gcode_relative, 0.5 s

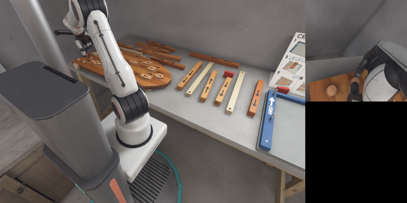R 358 679 906, 0 1 -100, 71 71 0, 6, tips 24 46 154, 26 82 157, 10 64 90, -15 61 80, -31 59 73. Base. Camera -234 -299 1409, 60 41 -69, 55 -83 -1

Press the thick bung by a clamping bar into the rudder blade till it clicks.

G91 G1 X-1.8 Y-1.1 Z-7.9 A0.0 B0.0 C0.0 S0.0
M100 (thumb) 0.5 4.6 -2.0
M100 (index) 1.0 -4.5 -2.4
M100 (middle) 0.0 0.0 -1.3
M100 (little) -0.2 0.0 -1.3
